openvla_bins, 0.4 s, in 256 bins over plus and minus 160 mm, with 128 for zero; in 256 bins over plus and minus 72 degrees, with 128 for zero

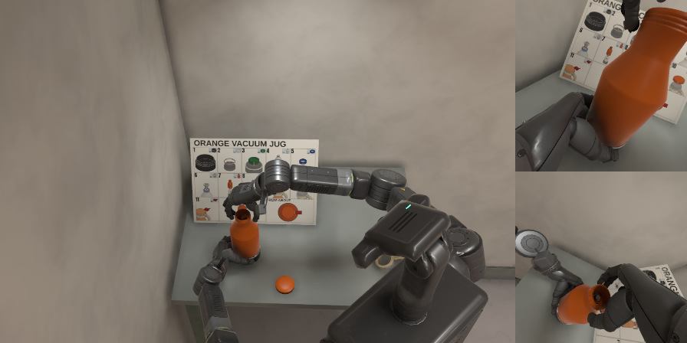R -42 134 1515, 5 66 75, -96 -18 22, 55, tips 15 11 124, 23 82 126, 6 82 125, -10 40 63, -21 39 58. L -45 258 1644, 73 8 68, 48 64 -60, 84, tips 16 2 125, 24 -98 126, 6 -98 126, -10 -43 56, -22 -42 51. Base. Camera 1418, -4 -67 -74

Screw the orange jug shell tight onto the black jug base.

128 127 128 126 81 75 148 128 128 128 128 128 128 128 128 128 128 128 130 128 128 129 128 128 128 128 128 128 184 127 128 128 128 128 128 128 128 128 128 128 128 128 128 128 128 128 128
